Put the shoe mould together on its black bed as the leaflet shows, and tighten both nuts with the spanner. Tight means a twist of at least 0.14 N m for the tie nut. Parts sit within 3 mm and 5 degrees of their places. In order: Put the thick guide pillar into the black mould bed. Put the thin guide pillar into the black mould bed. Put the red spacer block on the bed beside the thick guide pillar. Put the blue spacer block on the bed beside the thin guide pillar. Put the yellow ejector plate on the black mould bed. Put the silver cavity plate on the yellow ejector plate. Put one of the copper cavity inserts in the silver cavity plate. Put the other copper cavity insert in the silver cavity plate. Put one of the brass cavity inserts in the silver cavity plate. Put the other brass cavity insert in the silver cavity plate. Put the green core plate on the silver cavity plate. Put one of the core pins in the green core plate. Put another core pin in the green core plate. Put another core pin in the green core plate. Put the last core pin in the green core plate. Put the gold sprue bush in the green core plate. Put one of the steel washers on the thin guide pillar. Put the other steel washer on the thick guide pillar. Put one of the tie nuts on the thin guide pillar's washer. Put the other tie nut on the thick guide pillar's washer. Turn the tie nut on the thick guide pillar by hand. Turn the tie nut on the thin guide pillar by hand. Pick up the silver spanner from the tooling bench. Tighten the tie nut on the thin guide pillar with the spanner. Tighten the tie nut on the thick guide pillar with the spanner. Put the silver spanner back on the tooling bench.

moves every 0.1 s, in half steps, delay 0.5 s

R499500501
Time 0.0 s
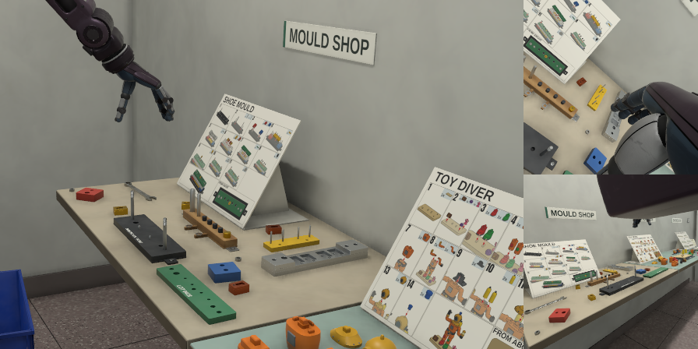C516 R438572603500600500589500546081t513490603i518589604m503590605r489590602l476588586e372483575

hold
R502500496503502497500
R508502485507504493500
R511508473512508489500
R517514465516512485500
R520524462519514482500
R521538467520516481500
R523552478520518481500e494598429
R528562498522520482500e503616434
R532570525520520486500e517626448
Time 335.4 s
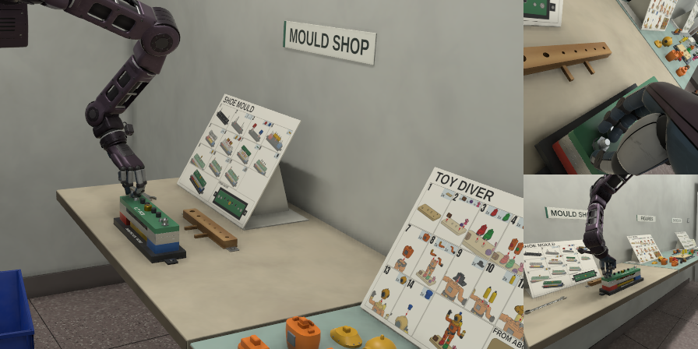C516 R422630657500600499577499436017t513524604i520554605m505553605r491534555l482532550e438534654

Rt500504500i500495500m500495500
Rt500499500i500494500m500494500
Ri500495500m500494500
Ri500495500m500499499
Rt501507499i499498499m500498498
Rt501512497i499497498m500497497r500500498l501501498
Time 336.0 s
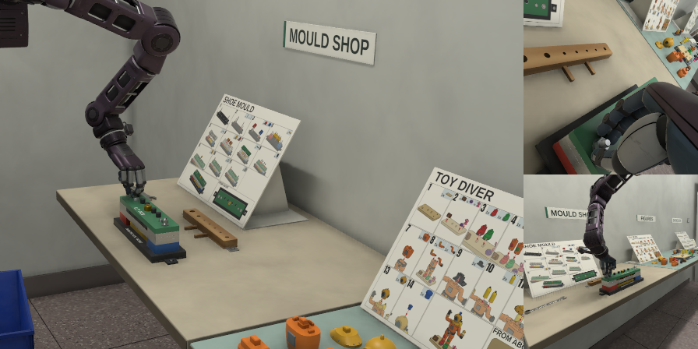C516 R422630658500600499577499436010t512527605i520550605m505549606r491534555l482532550e438534654

hold
Rt501509497i499496498m499496498r500500498
R500498500500514500500t501508498m499495498r500500498l501500498
R500500500500540500500r500500498
R500500500500568500500r500500498l500500498
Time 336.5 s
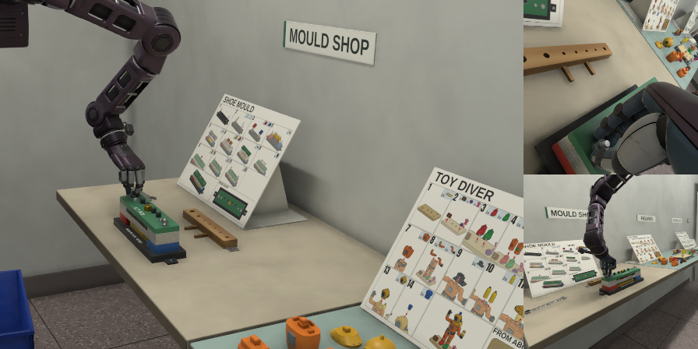C516 R422630657500600499577499436008t513527605i520547606m506547605r491534555l482533550e438534654

R500500500499590499500
R499500499499602499500t502509497r500500498l500500498e515510467
R499500499501606499500t502510497i499495498r500500498
R499500499501608499500t503512496r500500498l500501498
R499500499500606500500i498494498m500494497r500501498e520510448
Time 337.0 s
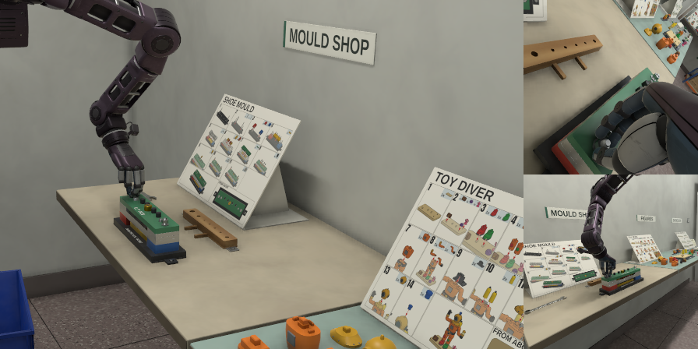C516 R422630657500600499557500418007t512528604i520547605m505547605r491534552l482533547e439535651

R499500499500606500500r500501498
R499500499500606500500i498495498l500501499
R499500499499608499500r500501499e521504431
R499500499499608499500
R499500499500606500500
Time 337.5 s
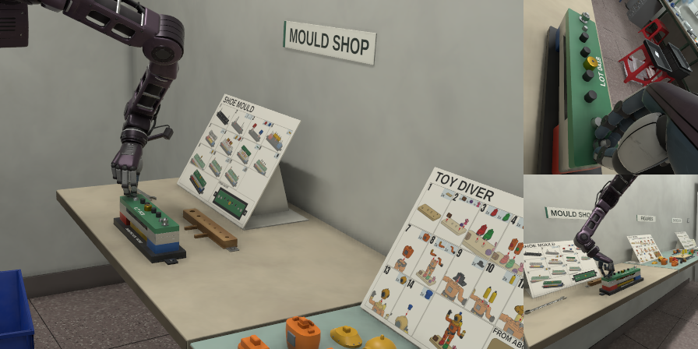C516 R422630657500600499468499405006t512528604i520546605m505547605r492534549l482534544e443538640

R499500499501606499500e514496416
R497500500500608497500
R497500500499608499500
R499500499500584500500
R499500499501542501500t501510497r500501499
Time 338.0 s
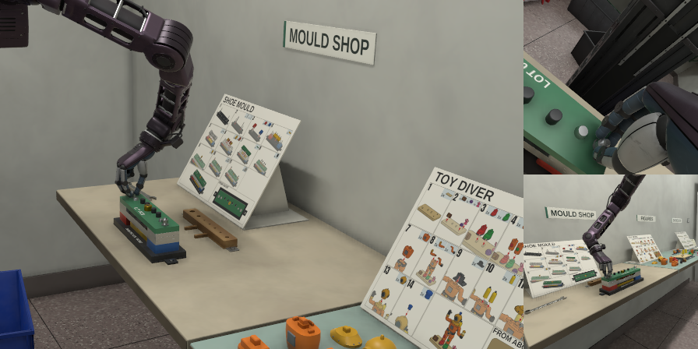C516 R422630657499600499404499471006t512529604i520547605m505547605r492536548l482535543e448539622

hold
R497502500500502500500t500506499i499494498
hold
Rt501508497m500493496
Rt500506498i500498500m500494498e503496506
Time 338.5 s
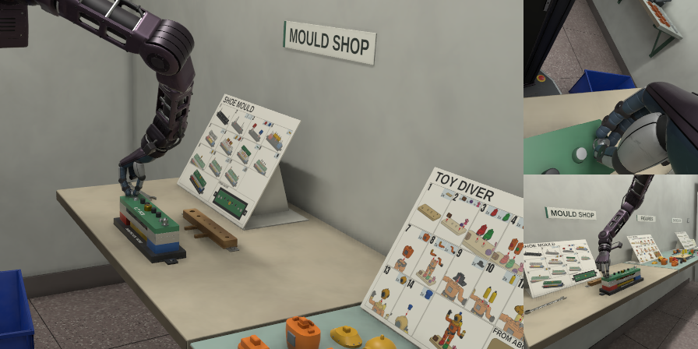C516 R422629657499600499411500545003t513531603i520547605m505547606r492536547l482535543e449538605

R499502499500490500500t500502499i500499499m500498499
R499502499500480500500t500499500i500501500m500501500
R499500499499466499500t500496500i500503500m500503500
R497496497499450499500t500495500i500505500m500505500
R497498500500420500500e498504559
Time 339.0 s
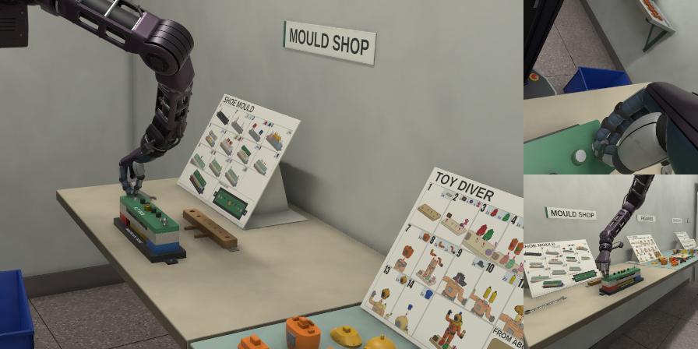C516 R422629658499600499411499546002t513531604i520544604m505547605r492536547l482535543e449537605

R497498500500394500500t500499500m500503500
R499500501500382500500t500500501i500503501m500503500r500500501l500500501e489502593
R499500501500378500500t500499501i500503501r500498505l500500503
R499498501500378500500i500503501r500499503l500499503e480496590
R499498501500376500500r500498505l501498505
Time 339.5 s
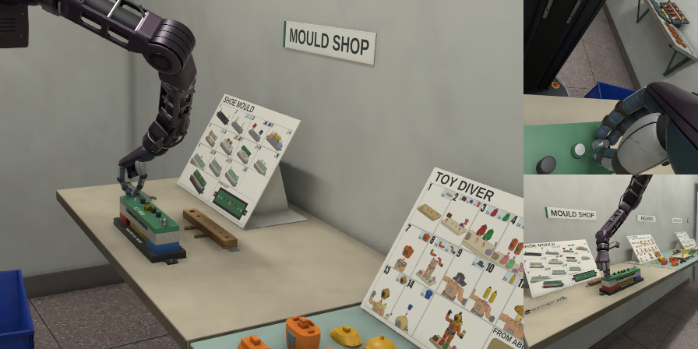C516 R422629657500600499400500509011t513526604i520549604m505551605r492536547l482535543e449538613

R499498501499378499500t500499500r500500503l501498503e476490577
R497500500499376499500i500501500
R499502501500378500500r500500502l500500501
R499506501500378500500r500499502l500500502e473480564
R499504501500378500500r500500501
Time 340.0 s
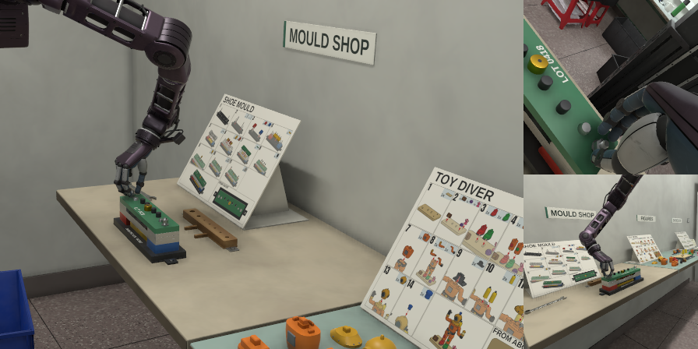C516 R423629657499600500445499417015t513525605i520553605m505554605r492535551l482534547e445538635

R497502500500386500500r500500501
R496500501500428500500r500500501
R497500500
hold
hold
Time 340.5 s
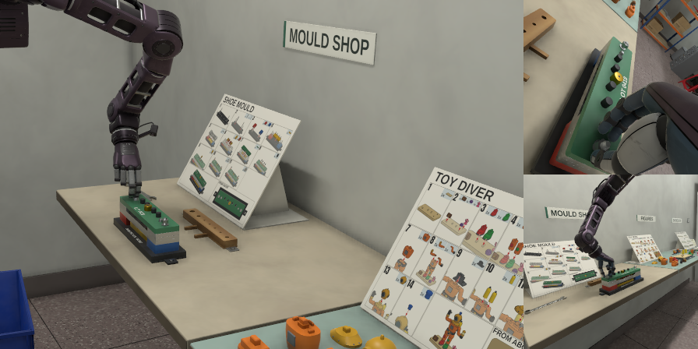C516 R423630658500600500550500413016t513525604i520554605m505554605r492534555l482533550e439534652

R499500501499500499500m500502501
hold
R497500500500500500500m501503501
R499500499t500505500i500495500m500496500
hold
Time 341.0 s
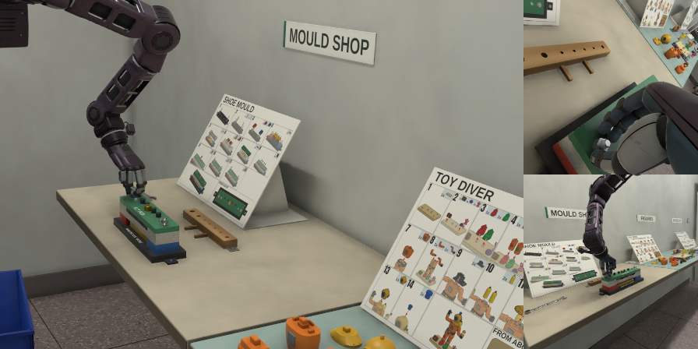C516 R423630658500600499575500433016t513525604i520554605m505553605r492534556l482533550e437533655

Rt500505500i500495500m500495500
Rt500500499i500495500m500495500
Rt500500499i500495500m500495500
Ri500494500m500501500
Rt500504499i500499499m500499499
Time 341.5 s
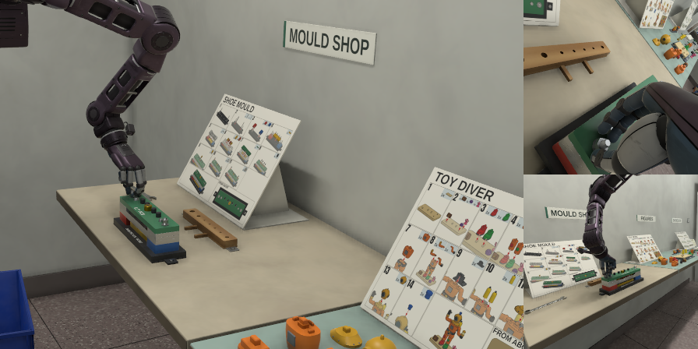C516 R423630658500600499575500434012t513526605i520550605m505550605r492534556l482533550e437533655

Rt501509498i499499498m500498498r500500498l500500498
R496500501500514500500t501508499i499499499m500497499
R497500500500540500500t501506499r500500497l501500498
R499500499500568497500t500505499i499497499l501500498
R499500499500592497500r500500498
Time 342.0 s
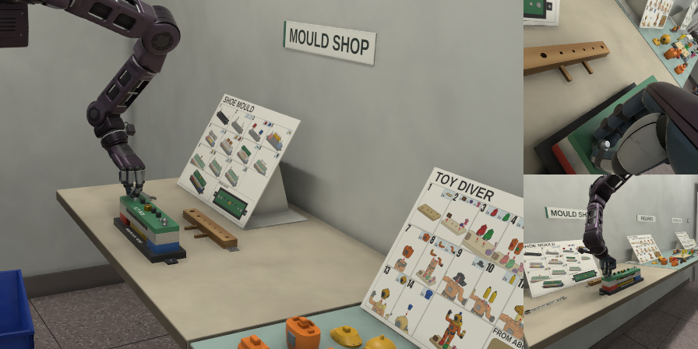C516 R423630657500600499575499434009t512525604i520545606m505548605r492534556l482533550e437533655

R499500499500606500500
R497500500500610500500e521510455
R497500500500610500500t501506499i500499500r500501499l500501499
R497500500501608499500m500496498
R497500500501608499500e522508438
